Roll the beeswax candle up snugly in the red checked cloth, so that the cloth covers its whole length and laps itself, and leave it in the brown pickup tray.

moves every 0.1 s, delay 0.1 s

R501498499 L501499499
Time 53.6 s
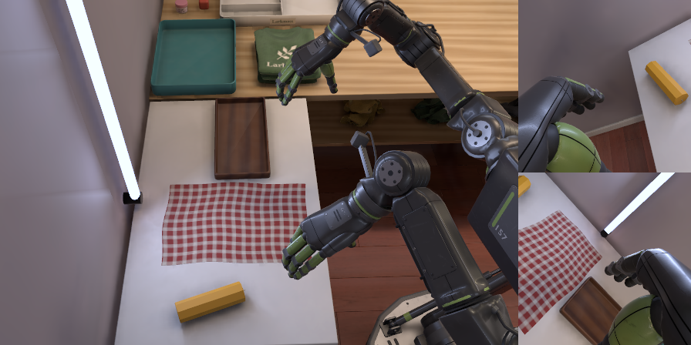C551 R526693464500600499404499472096t515488623i521606624m504606625r487607622l472604602e596692507 L525693365499600500596501528096t515512623i521394624m504394625r487393622l472396602e582668305

B502496495
B508486484
B516473469
B523462456
B526454447
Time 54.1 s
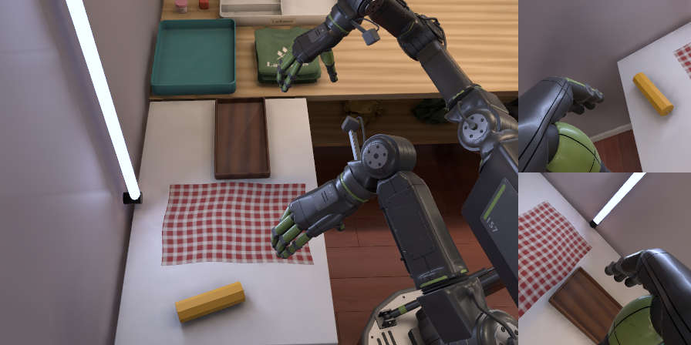C551 R526692481499600500402499480096t515488623i521606624m504606625r487607622l472604602e598692519 L517692383499600500598501520096t515512623i521394624m504394625r487393622l472396602e566668319

B527451445
B526454448
B522462456
B515473468
B508486483
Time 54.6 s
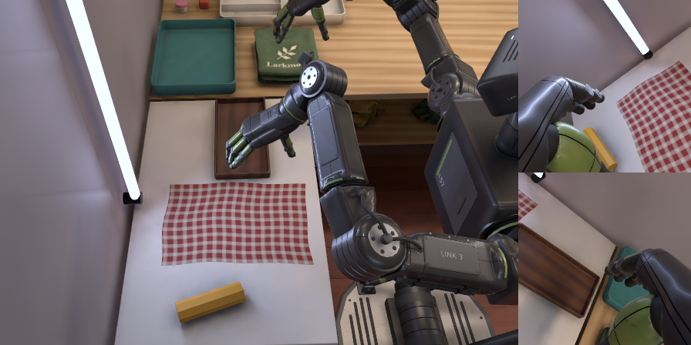C551 R526694522500600499400500498096t515488623i521606624m504606625r487607622l472604602e606691545 L500693427500600499600500502096t515512623i521394624m504394625r487393622l472396602e539668353

hold
hold
hold
hold
hold
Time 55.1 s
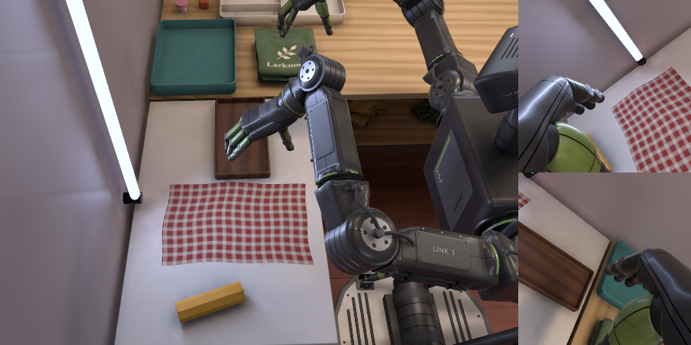C551 R528693522499600500400499499096t515488623i521606624m504606625r487607622l472604602e606691546 L500692427500600500600500501096t515512623i521394624m504394625r487393622l472396602e538668354

hold
hold
L502498497
hold
Rt500501500i500499500m500499500r500499500l500499500 L501499499t500499500i500501500m500501500r500501500l500501500
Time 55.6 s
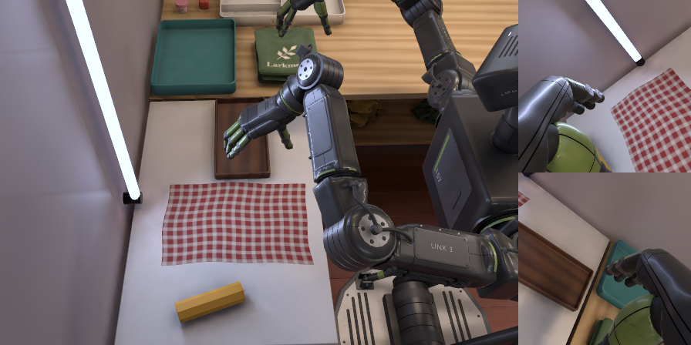C551 R527693522499600499400499499096t515488623i521606624m504606625r487607622l472604602e606691546 L500692427500600500600500501096t515512623i521394624m504394625r487393622l472396602e538668354

R500500499t500512501i500488501m500488500r500488500l500491505 L499502496500496500500t500489501i500512501m500512500r500512500l500509505
R500501496t500511501i500487501l500492504 L496507490501491501500i500513501l500508504e502495496
R500502493500499500500t500515501i500487501m500488500r500489500 L493513483501485502500t500485501i500513501m500512500r500512500e505488492
R499504492500498500500t500513500i500488500m500488500r500489500l501490504 L491517477501479503500t500488500i500510500m500512500r500512500l501510504e506486493
R499506491500498500500t500513500i500488500m500488500r500488500l500487502 L489519475502476503500t500494501i500503500m500502500r500507500l500505502e505488496
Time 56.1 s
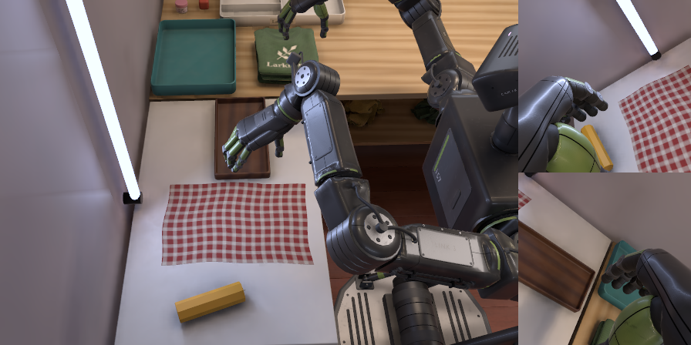C551 R527695521499600499400499497071t515504625i521589626m504591625r488592622l473593608e605693546 L497698421497600501597503523071t515496625i521411626m504409625r488408622l473407608e539665351

R498507490500498500500t500512500i500490500m500488500r500488500l500487501 L488520475502475503500t500483500i500509500m500505500r500506500l500505501e502496498
R498508488500498500500t500512500i500489500m500488500r500488500l500490500 L488520475502475502500t500495500i500501500m500501500l500502500e499503500
R498510486500498500500t500510500i500488500m500488500r500488500l500490499 L488521475502475502500t501484499i500508500m500506500e499501502
R497511484500497500500t500509500i500495500m500489500r500489500l500496500 L488520474502475503500t500506500i500499500m500503500e499500503
R497512483501496500500t500502500i500495500m500495500r500495500l500496500 L488520475501475503500t500507500
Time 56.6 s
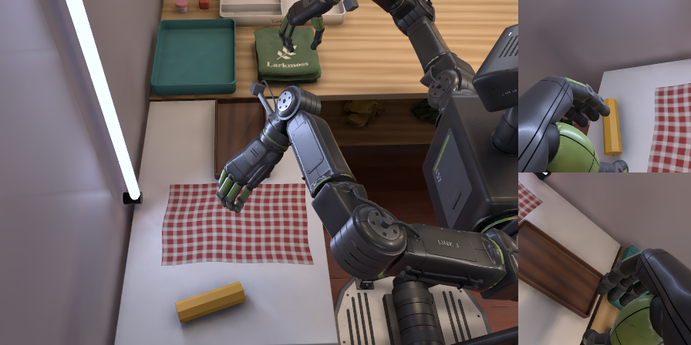C551 R525701514500600499400500493036t515521624i521572626m504572625r488573622l473574609e602698545 L489710408491600503576505565050t516482625i521418626m504415625r488414622l473412609e540664350

R497514482501496500500t500503500m500497500r500497500l500498500 L489521475501475502500e497507505
R497515480500497500500t500502499i500496499l500497500 L489520475502475503500e498503506
R496515480500497500500t501511498i500493499m500496499e491511498 L488519475502475503500e497507506
R496514480500496500500t500503499i500497499m500499499 L489520475501475503500
R496514481500496500500t500499501i500501501m500501500 L489521475501475502500
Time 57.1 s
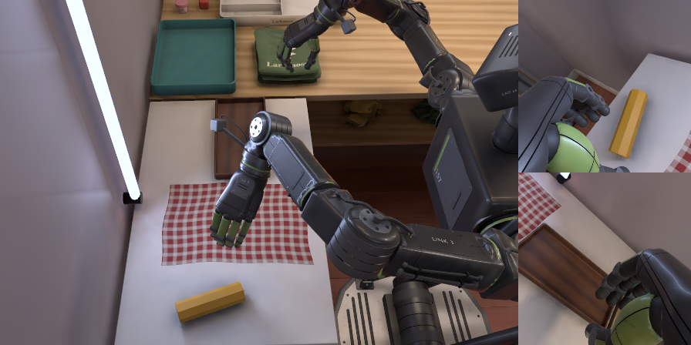C551 R523709504500600500401500486023t516529623i521566625m504568625r488570622l472572609e599702545 L482721394485599500536505593061t515492625i521415626m504415625r488414622l473412609e538669352

R497513482500497500500 L488520475502475503500
R497512483500497500500m500501501 L488521475502475503500
R498511484500497500500t500499500i500501500 L489521476502475503500
R498510487500497500500 L490520477501475503500
R499508488 L491520480501475503500
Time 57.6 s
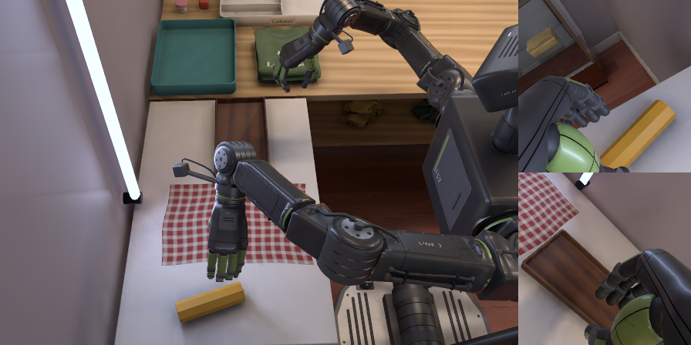C551 R521716496500600500402500480030t515524624i521569626m504570626r488570622l472572609e594707543 L475733381481598496489502599061t515492625i521415626m504415625r488414622l473412609e535679356

R499507490500498500500 L492523483501480502500
R499505492 L493527484501486502500
R500504493500499500500 L495527488501493501500
R500502494 L498524492
R500501496500499500500 L500515497500500500500
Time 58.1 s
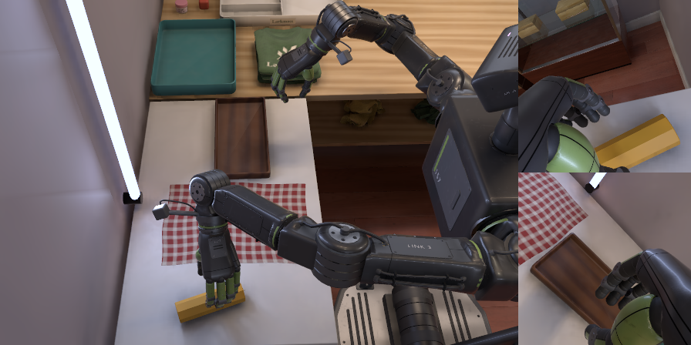C551 R520720491500600500403500478030t515524624i521569626m504569626r488570622l472572609e592710542 L471747374481598493467500594061t515492625i521415626m504415625r488414622l473412609e533690359

L501505499
hold
hold
L501499499
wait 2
R502498498 L502498498
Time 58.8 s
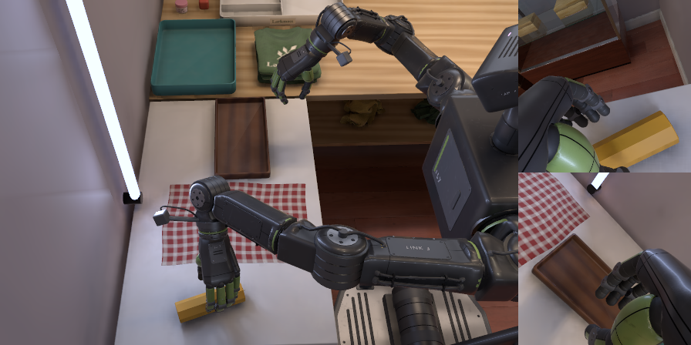C551 R520720491500600500403500477030t515524624i521569626m504569626r488570622l472572609e591710542 L471749374481598493467500594061t515492625i521415626m504415625r488414622l473412609e533691359

hold
hold
R501498499
hold
L501501499
L503508500500499501500
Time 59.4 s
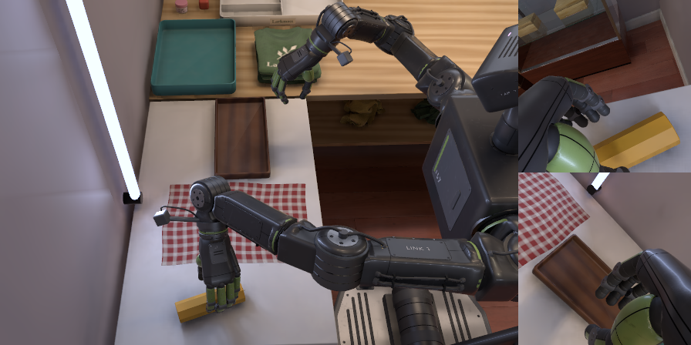C551 R521720491500600500403500477030t515524624i521569626m504569626r488570622l472572609e591710542 L471749374481598493467500594061t515492625i521415626m504415625r488414622l473412609e533691359

L504515500
L504519500
L502521499
L501520499
L501516499
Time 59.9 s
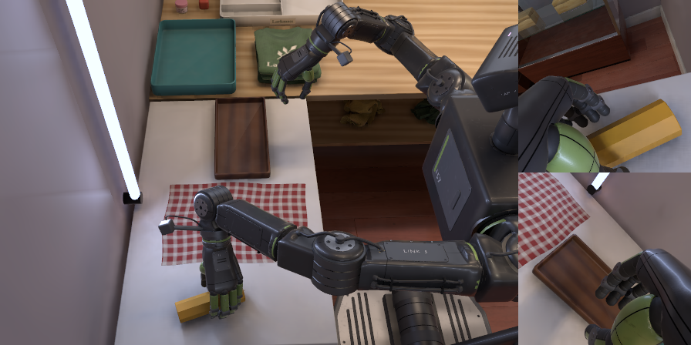C551 R521720491500600500403500477030t515524624i521569626m504569626r488570622l472572609e591710542 L472760374480598493466500594061t515492625i521415626m504415625r488414622l473412609e533696359

L501508499
hold
hold
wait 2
Lt500496500i500504500m500505500r500505500l500505500
hold
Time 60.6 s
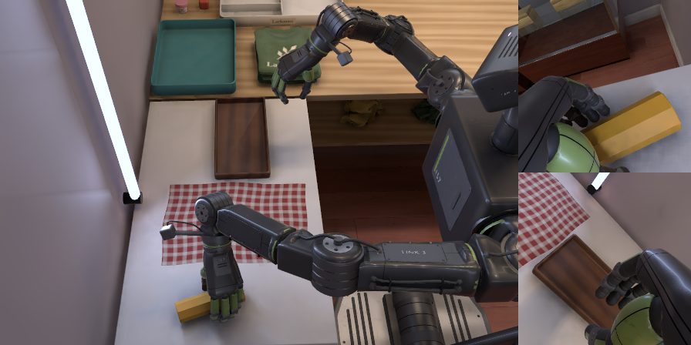C551 R521720491500600500403500477030t515524624i521569626m504569626r488570622l472572609e591710542 L472762374480598493466500594060t515491625i521416626m504416625r488415622l473413609e533698360

Lm500504500
Lt500498500
L501500500t500493499i500504499m500502499r500504500l500503500
Lt500496500i500504500m500503500r500503500
Lt500499500i500501500m500501500
Lt500494499i500504500m500504500
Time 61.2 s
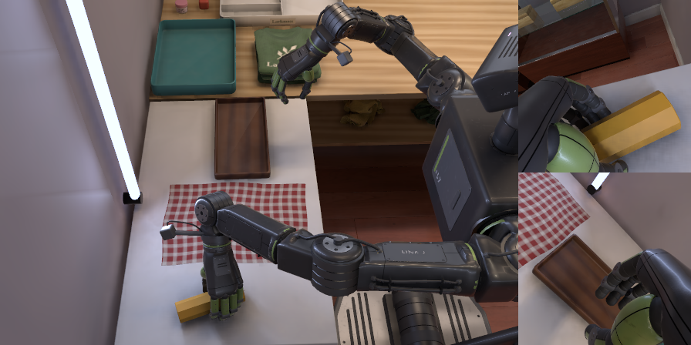C551 R521720491500600500403500477030t515524624i521569626m504569626r488570622l472572609e591710542 L472762375480598493466500594046t515484624i521422625m504422625r488422622l473420609e533698360

Lt500496500i500504500m500505500r500505500l500504500
Li500503500m500501500
Lt500492499i500505499m500502499r500507500l500506500
Lt501485497i500508499m500503499r500504500
L501498499t501484496r500503499
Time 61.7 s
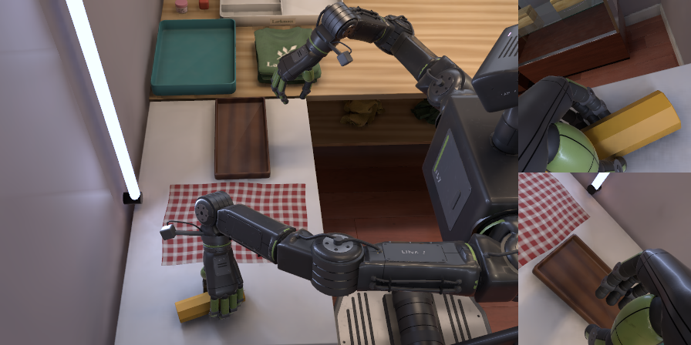C551 R521720491500600500403500477030t515524624i521569626m504569626r488570622l472572609e591710542 L472762375480598493466500594039t516480624i521426625m504425625r488426622l472425609e533698360

Lt501484497i500509499m500505500r500503499l500503500
Lt500484497i500510498l500503500
L501497499m500505499l500501500
L501495499l500501500
L501488499
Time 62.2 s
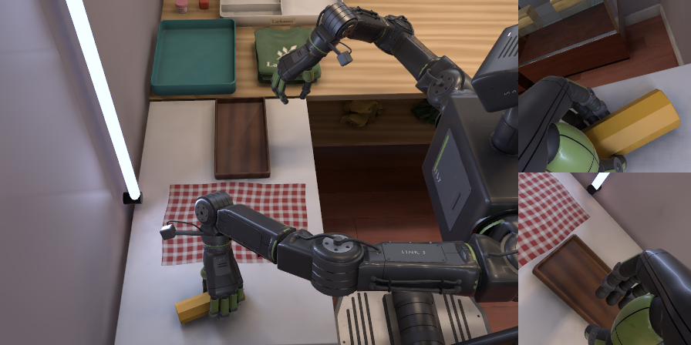C551 R520720491500600500403500477030t515524624i521569626m504569626r488570622l472572609e591710542 L472762375480598493466500594037t516479624i521427625m504426625r487427622l472428609e533697360

L502479500
L503468503
L505463506500502500500
L507471511500510500500
L509484515500518500500
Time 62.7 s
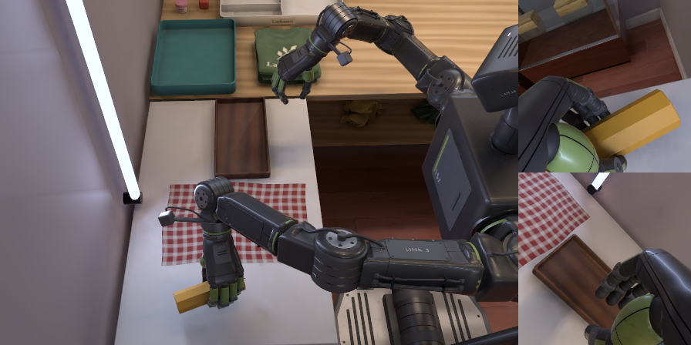C551 R521720491500600500403500477030t515524624i521569626m504569626r488570622l472572609e591710542 L473748377480598493469500595037t516479624i521427625m504427625r487427622l472428609e533688357

L511493517500522500500
L511497519501523500500
L512498522501524500500t499483496l501501500
L513498523500525500500
L513499523500525500500
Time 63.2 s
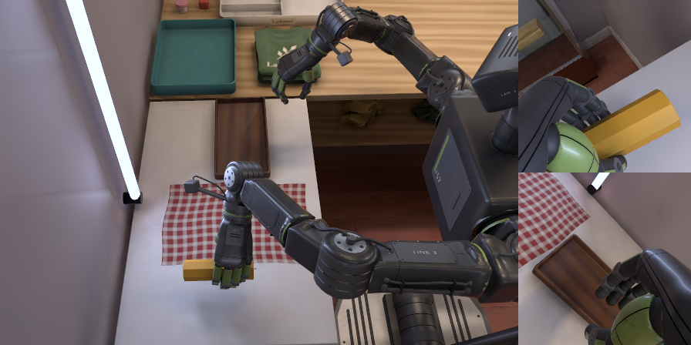C551 R520720491500600500403500477030t515524624i521569626m504569626r488570622l472572609e591710542 L479746388479598502511500599037t516479624i521427625m504427625r487427622l473428609e534682351

L513499523500524500500
L513499523500524500500
L512499523501524500500
L512499523501524500500
L513498523500524500500
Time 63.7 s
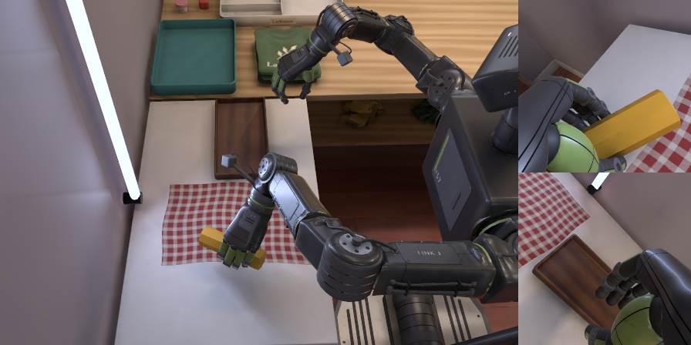C551 R521720491500600500403500477030t515524624i521569626m504569626r488570622l472572609e591710542 L485746402482598512555500584037t516479624i521427625m504427625r487427622l473428609e535679348

L513498523500524500500
L512499524501525500500
L512499524501525500500
L512498523500524500500
L512498523500524500500
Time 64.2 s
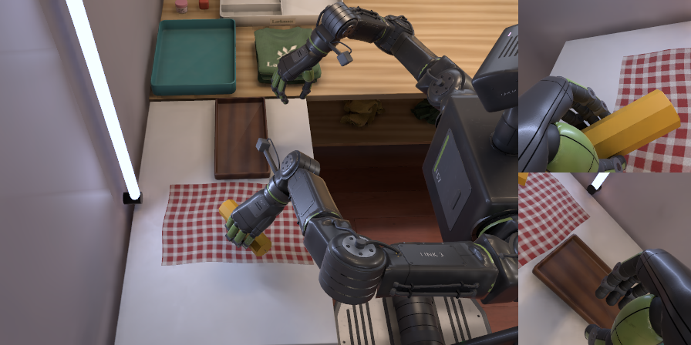C551 R521720491500600500403500477030t515524624i521569626m504569626r488570622l472572609e591710542 L492747415489598518587500549037t516479624i521427625m504427625r487427622l473428609e536678347

L512500522501524500500
L510503520501524500500
L509507518500523500500
L508514516500517500500
L508521513501511500500t498483496
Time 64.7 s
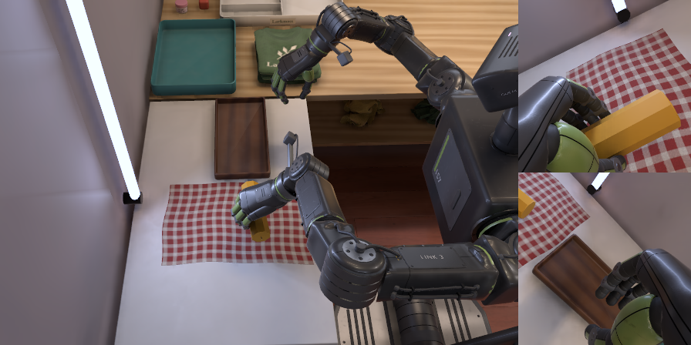C551 R521720491500600500403500477030t515524624i521569626m504569626r488570622l472572609e591710542 L498749427498598520600500508037t516479624i521427625m504427625r487427622l473428609e535681346

L505522508
L502518502
L501509500
L502502499500500500500r501502500l499500500
hold
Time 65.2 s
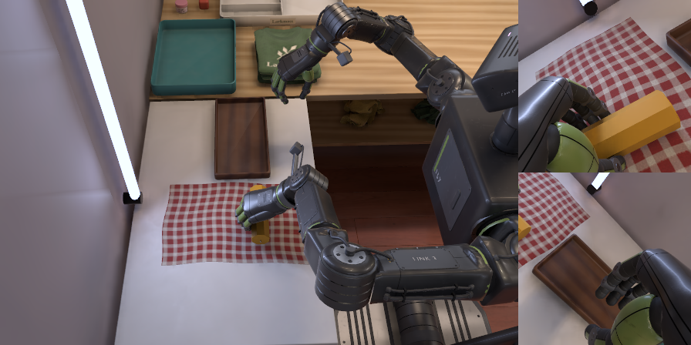C551 R520720491500600500403500477030t515524624i521569626m504569626r488570622l472572609e591710542 L499759430500598521600500501037t515479624i521427625m504427625r487427622l473427609e534686348

hold
hold
L500499499
L501504499
L502509499t500487497i500507499m500503499
Lt500496500i500502500m500501500r500501500
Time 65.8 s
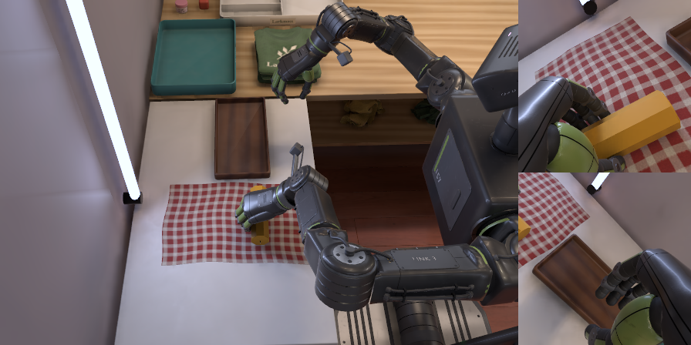C551 R521720491500600500403500477030t515524624i521569626m504569626r488570622l472572609e591710542 L499760430500598521600500501037t515479624i521427625m504426625r488426622l472427609e534687348

L501501500t500501500i500499500m500499500r500499500l500499500
Lt500503500i500497500m500497500r500496500l500496500
L501498499t500504500i500495500m500495500r500494500l500494500
Lt500508500i500492500m500493500r500493500l501492500
Lt500506500i500495500m500495500
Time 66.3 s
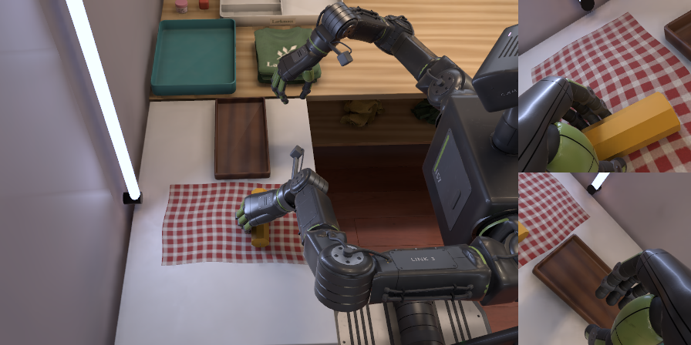C551 R521720491500600500403500477030t515524624i521569626m504569626r488570622l472572609e591710542 L500762430500598521600500501045t515483624i521423625m504422625r488422622l472422609e534688348

Ll500495500
hold
hold
Lt500499500
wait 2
R501505492 L501490499
R500512484 L501480499t500494500i500506500m500506500r500506500l500505500
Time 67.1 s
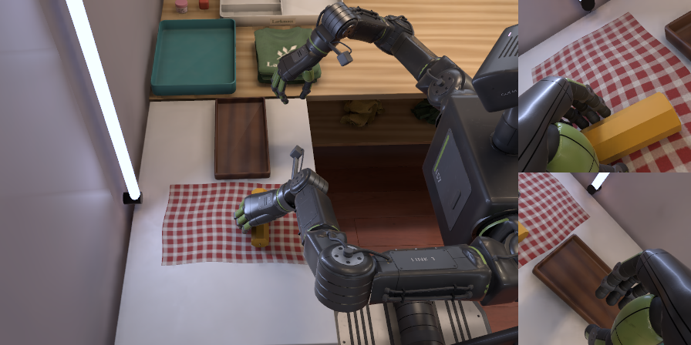C551 R521720491500600500403500477030t515524624i521569626m504569626r488570622l472572609e591711542 L500761430500598521600500501053t515487624i521419625m504419625r488418622l472416609e534687348

R500521474 L503471496500501500500t500488500i500512500m500512500r500512500l500512500
R500528466 L508468491499503501500t500496500i500505500m500505500r500506500l500506500
R500534459 L518476480495510501500t500494500i500502500r500505499l500505500e508476481
R499536456 L528488469491516501500i500503500m500503500r500503499l500503500
R499537455 L533495463490519502500
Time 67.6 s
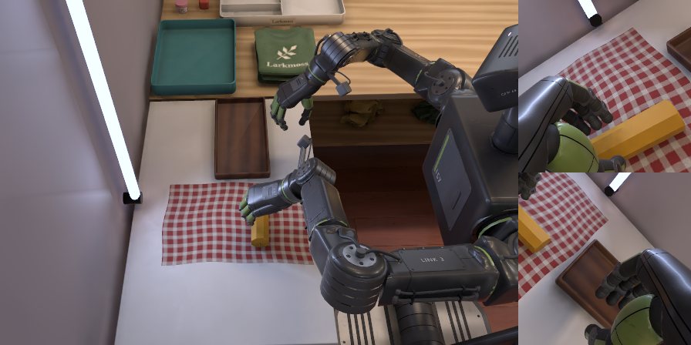C551 R520735474501600500403500477030t515524624i521569626m504569626r488570622l472572609e580723534 L505748424500599516600501490038t515479625i521426626m504425625r488427622l472425609e538676339

R500537456 L535499462490520502500t500497500
R500535459500501501500 L529509469492517501500t500494499i500503499m500501500
R500530464 L521518478494512501500t500499500i500501500
R500522473 L512520488496506500500m500501500
R500515482 L505518495
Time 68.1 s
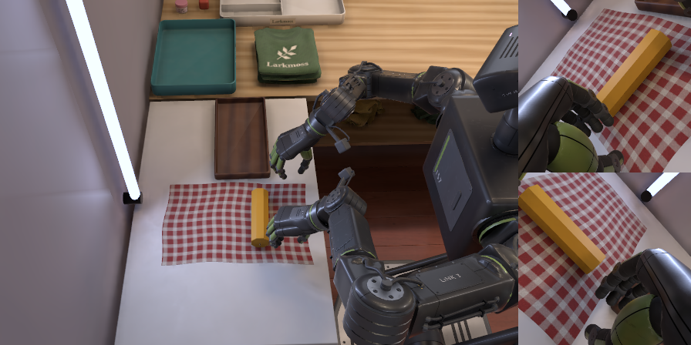C551 R520754452500600500403500477030t515524624i521569626m504569626r488570622l472572609e572738521 L519753407499600501593501462028t515474624i521431625m504430625r488430621l472428609e542675326

R500507491 L501510499
hold
L501499500
hold
R501499500
hold
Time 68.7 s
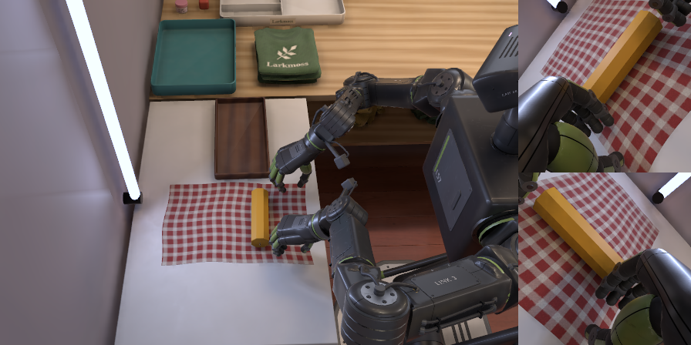C551 R520757449500600500403500477030t515524624i521569626m504569626r488570622l472572609e571740519 L520757407500600500592500462029t515475624i521431626m504431625r488430621l472428609e541677327

R501499500
R501499500
R501499500
R501499500
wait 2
R502504500 L503503500
R504509500501500499500 L506508500
R505512500 L507511500500501500500
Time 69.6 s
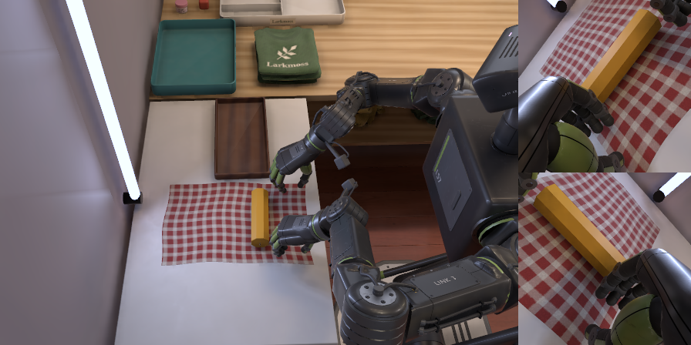C551 R520759449500600500403500477030t515524624i521569626m504569626r488570622l472572609e572740520 L521759407500600500592500462029t515475624i521431626m504431625r488430621l472428609e541679327

R504512499 L506512500
R503510500 L504510499
R502508500 L503508499
R501507500 L501507499
R501506500 L500506499e499503502
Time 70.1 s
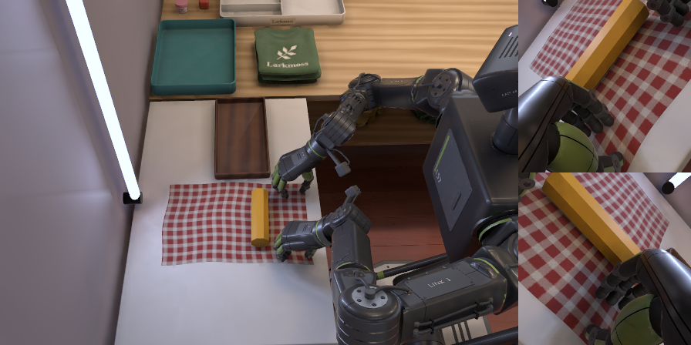C551 R521765449501600500403501477030t515524624i521569626m504569626r488570622l472572609e576742520 L522764407500600500592500461029t515475624i521432625m504431625r488430621l472428609e540683328

R501504500 L501504499i500499500e499501502
L501504499500500500500m500499500e499501501
hold
Li500498500
Rt500505500i500495500m500495500r500495500l500495500 Lt500495500i500504500m500504500r500504500l500505500
R500502499 L500503499
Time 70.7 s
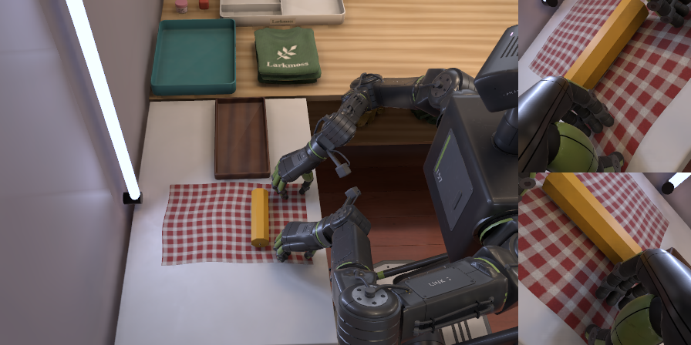C551 R521765449499600500403499477030t515524624i521569625m504569625r488570622l472572609e576742521 L522765407499600500592501461029t515475624i521431625m504431625r488430621l472428609e540683328

Rt500505500i500494500m500495500r500494500l500495500 L499502500m500504500l500505500
R500502499t500504500i500494500m500494500r500494500l500495500 Lt500494500i500505500m500504500r500504500l500506500
R500502500t500504500i500494500m500494500r500495500l500495500 L499502500m500504500r500504500l500506500
R500502500t500504500i500493500m500494500r500494500l500495500 Lt501494500i500505500m500504500l500506500
R500502500t500504500i500493500m500494500r500494500l500495500 Lt501494500i500505500m500504500r500504500l500506500
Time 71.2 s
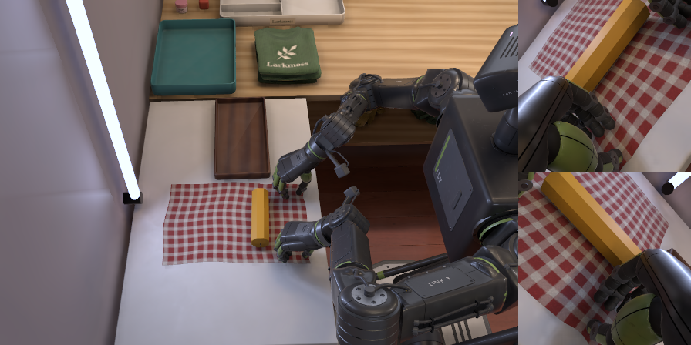C551 R520765449500600500403500477015t515531624i521562626m504560626r488561622l472563609e576742520 L522764407500600500592501461018t514471625i521437626m504438625r488437621l472437609e539682328

R500502499t500504500i500492499m500494500r500494500l500495500 L499502500t501493500i500506500m500504501r500504500l500506500
R500503499t500504500i500492499m500494500r500494500l500495500 Lt500493499i500506499m500504500l500506500
R500502499t500505500i500492499m500494499r500494500l500495500 L499502500t500493499i500507499m500505500r500504500l500506500
R500502500t500505500i500494500m500494500r500494500l500495500 Lt500493500i500506500m500506500r500504500l500506500
Rt500505500i500494499m500494500r500494499l501494500 L500502499t500495500r500504500l500506500
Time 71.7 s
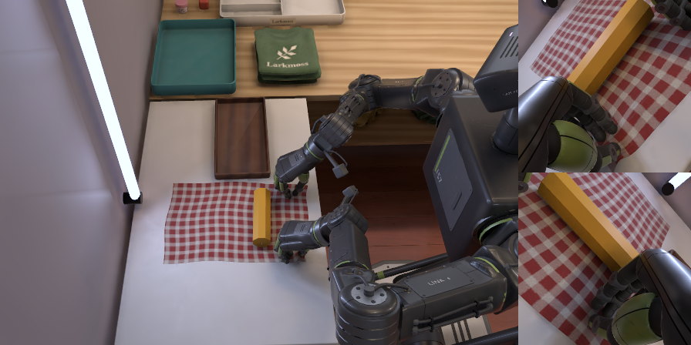C551 R520765448500600500403500477000t515537625i521553626m504551625r487552622l472556609e575742520 L521764408499600500592501461005t515463625i522443626m504444625r488442621l472446610e539682329

Rt500505500i500494498l501494500 Lt500494500i499506500m500505500r500504500
Rt500506500 Lt500492499i499508498m500506499r500504500
Rt500507500 Lt500492499m500506499r500504500
Rt500507499i499497499 Lt501490497i500506498m500503498r500507500
Rt501514494i498493497m500496497 Lt502477490i499510496m501507496
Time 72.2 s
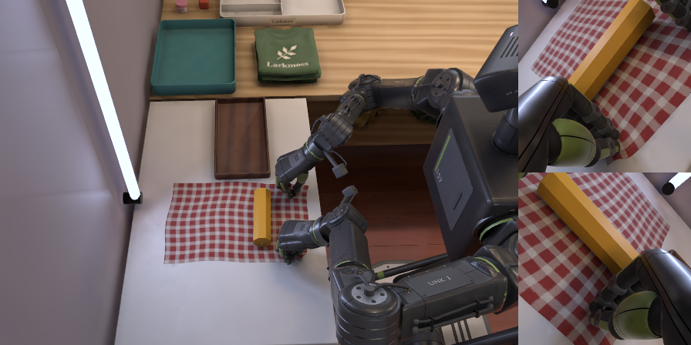C551 R520765449500600500403500477000t515541626i522551626m504547626r487547621l473549609e575742520 L521764408499600501592501461000t515461626i521451625m504448626r488448621l472451610e539682329

Rt502528488i497484493m501493496 Lt504466483i498517493m501510495
R500498499t504537481i497478490m501490494 Lt504463480i498518491m501512494
R501493499t504533484i497482492m501491495 Lt504465481
R501490499t503520490i496487494m500499498r499506501l498505501
R502491499500500501500t500496499i499503499m498510500r500511501l498513501 Lm503511495
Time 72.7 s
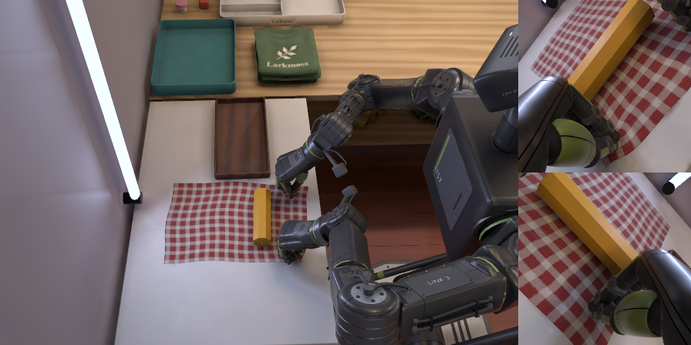C551 R520763449501600500403501477000t516547624i523551626m507546625r487547621l473549609e574742519 L521764408499600500592501461000t514458625i521452625m502448625r488453621l472451610e539682329

R503493499t499482500i498516499m498518500r500519501l499520501
R503495500500500502500t499477501i496518500r500514500l500515500
R504497500i498513500m499512500r501508499l501507499
R504499500500500501500i499506500m499508500r500507499l501505499 Lt504465482
R504500501500500501500r500505500l501504499
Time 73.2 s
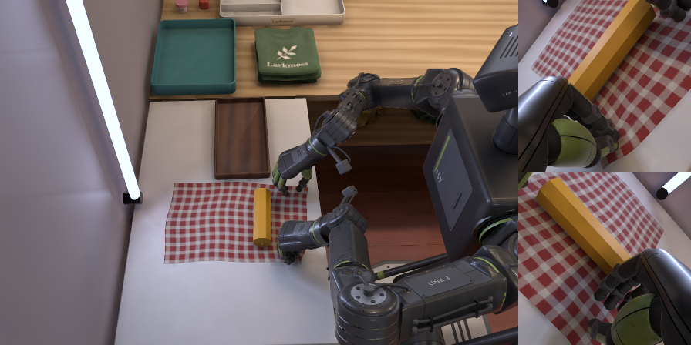C551 R521761449498600500403498477025t515527624i521568626m504565625r488565621l472568610e574741520 L520764408499600500592501461000t515458625i521451625m505448626r488453621l472451610e539682328

R503502501
R502504500500500501500t500499500i500501500
R502506499
R501507500
R500507500
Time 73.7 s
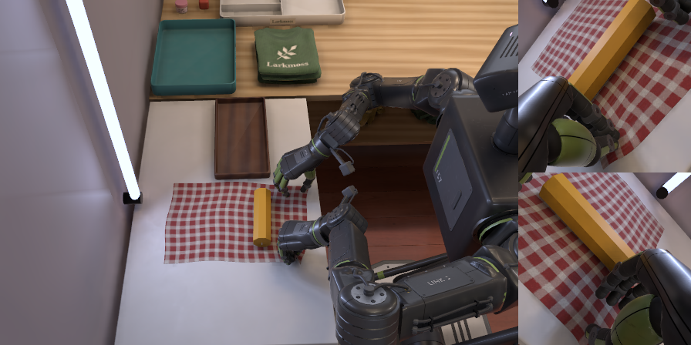C551 R522763449497600500403497477030t515525624i521569625m504569625r487570622l472572609e577742521 L520764408499600500592501461000t515457625i521451625m505448626r488453621l472451610e539682328

R500507499
R501507499
hold
R501506500
hold
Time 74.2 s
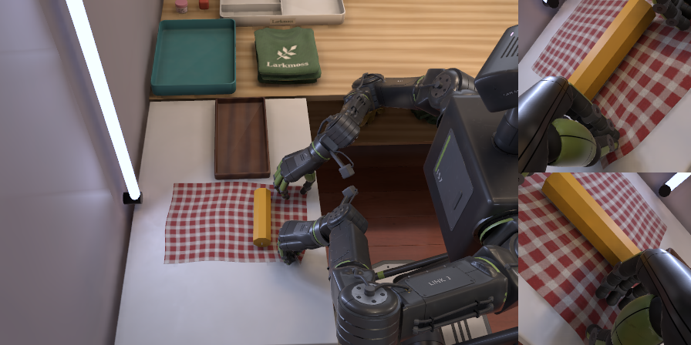C551 R522765449497600500403497477029t514525624i521569625m504569625r487570622l472572609e578742521 L521764408499600500592501461000t515457625i521451625m505447626r488453621l472451610e539682329

hold
R500505500t501503501i500495500m500495500r500495500l500495500
R499503500
R498503500t501504500i500495500m500495500r500495500l500495500
Rt501506500i500495500m500495500r500495500l500495500
R498504499i500495500m500495500r500495500l500495500
Rt500505500i500495500m500495500r500495500l500495500
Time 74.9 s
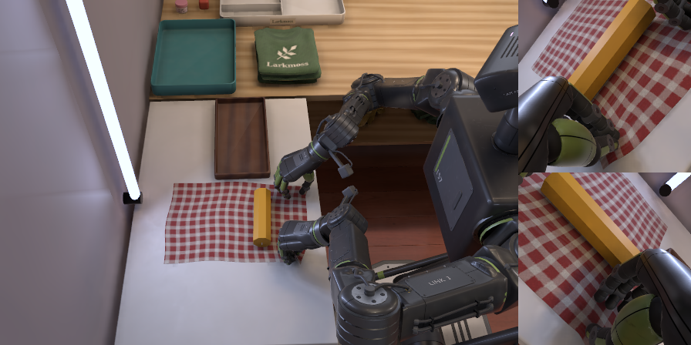C551 R522765449497600500403497477021t515527625i521563625m504562625r487563622l472565609e577742521 L521764408499600500592501461000t515457625i521451625m505448626r488453621l472451610e539682329

R499504499t501506500i500495500m500495500r500494500l500495500
R498504500t501507500i500495500m500495500r500494500l501495500
R498504500t501507500i500495500m500495500r500494500l501495500
R498504500t501508499i500494500m500495500r500494500l500495500
Rt501508499i500494500m500495500r500494500l500495500
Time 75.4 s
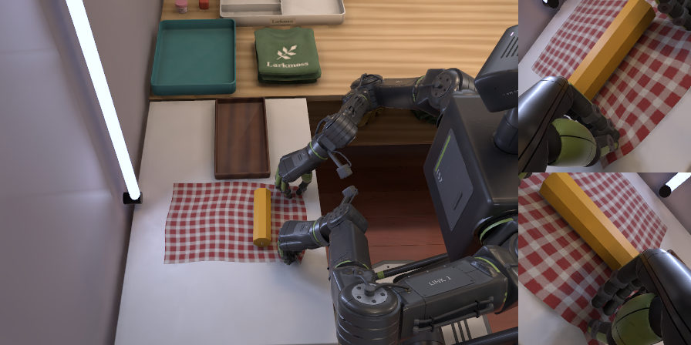C551 R521765449497600500403497477008t514532625i521555626m504555625r487554622l473557609e577743520 L521764408499600500592501461000t515457625i521451625m505447626r488453621l472451610e539682329

Rt501508499i500494499m500495500r500494500l500495500
Ri500494499m500494500l500495500
Rt500506500l500496500
Rt500506500i500497499
Rt500508499m500499499r500499500
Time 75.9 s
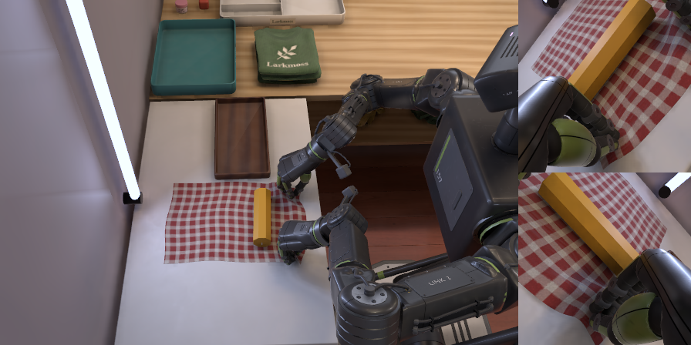C551 R520765448497600500403497477000t515537625i521548625m504549626r487548622l472550609e577743520 L521764408499600500592501461000t515457625i521451625m505448626r488453621l472451610e539682329

Rt500509499
R501502500t501514495i499494497m501495497 L501500500
R501497500t503525489i498488494m501492496 L502495499
R502491500t505535481i497481491m501489495 L502489499
R503484499t506535481i497482491m501490495 L502485499
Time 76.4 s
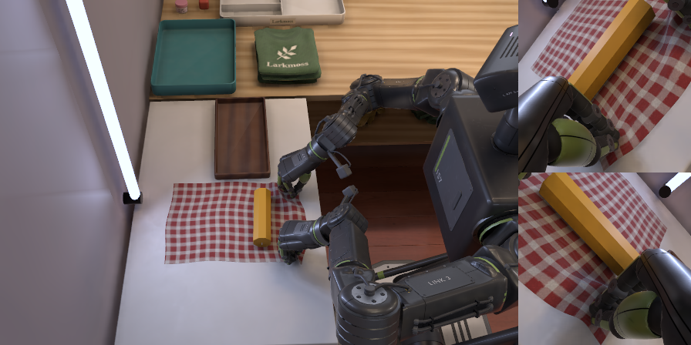C551 R521764449497600500403497477000t513541625i521546624m504547625r487547622l472549609e576742520 L521763408500600500592500461000t515457625i521451625m505447626r488453621l472451610e540681328

R503482499 L503483499
R503483500 L503484499
R502488500t501500500i499504501m497502499r500504500l500503500 L503489499
R501494499t501499500i500504501m497503499 L502494500
Rm498503500l500503500
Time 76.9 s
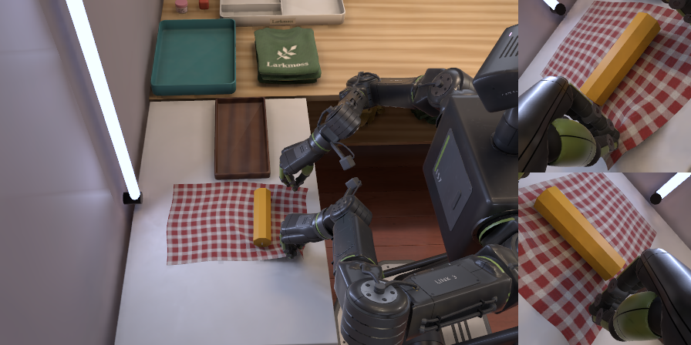C551 R522757449497600500403497477000t514542624i521550625m505549626r487548622l472551609e573740520 L522756407500600500592501461000t515457625i521451625m505447627r488453621l472451610e541676327

Rt501508497i500497498m499499499
Rt501505498i500498499m500499500 L501499499
hold
hold
R501499499
hold
Rm501498499
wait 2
R501500499t501502500i500499500m500500499r500501500l500501500
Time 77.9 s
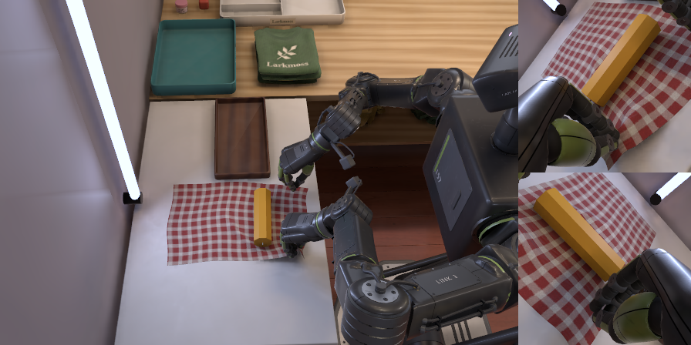C551 R522757449497600500403497477000t514542624i522551625m505551625r487551622l472553609e573740520 L522756407500600500592500461000t515457625i521451625m505447627r488453621l472451610e541676327

R500502499t501493501i500507502m499508501r500508500l499507501
R500503499t501481501i502521502m499515501r500519500l499516501
R500503499t501476501i501525501m500519501r500524501l500519500
R500503499499500499500t500481500i498516499m500513499r501516500
R500503499i498508498m500512499r500509499l500512499
